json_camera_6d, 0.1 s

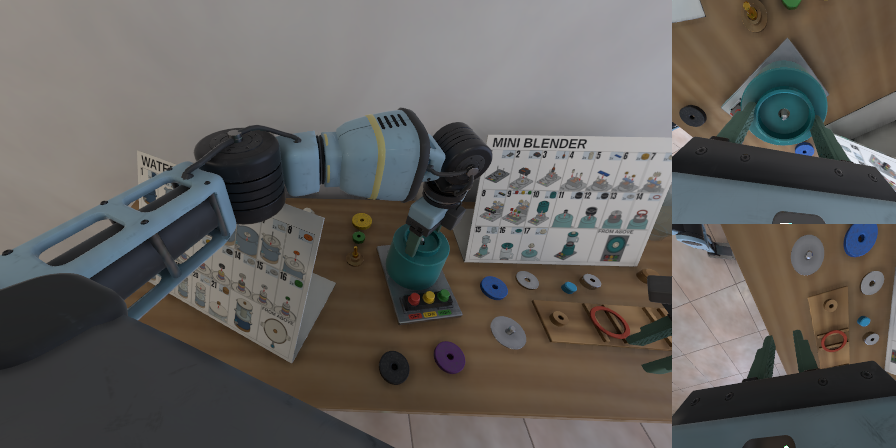R 445 183 373, 0 67 74, 12 -74 66, 26. L 183 32 551, 0 66 75, 74 -51 45, 75. Base. Head 22 48. Camera 554, 0 -67 -74
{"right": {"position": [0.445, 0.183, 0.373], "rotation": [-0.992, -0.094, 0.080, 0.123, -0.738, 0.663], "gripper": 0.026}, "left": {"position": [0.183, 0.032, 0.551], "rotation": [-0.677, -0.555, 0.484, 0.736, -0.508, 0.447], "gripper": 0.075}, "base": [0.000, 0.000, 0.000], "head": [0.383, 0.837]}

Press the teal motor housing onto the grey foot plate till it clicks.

{"right": {"position": [0.445, 0.183, 0.373], "rotation": [-0.992, -0.094, 0.080, 0.123, -0.738, 0.663], "gripper": 0.026}, "left": {"position": [0.183, 0.029, 0.549], "rotation": [-0.677, -0.555, 0.484, 0.736, -0.508, 0.447], "gripper": 0.065}, "base": [0.000, 0.000, 0.000], "head": [0.383, 0.836]}
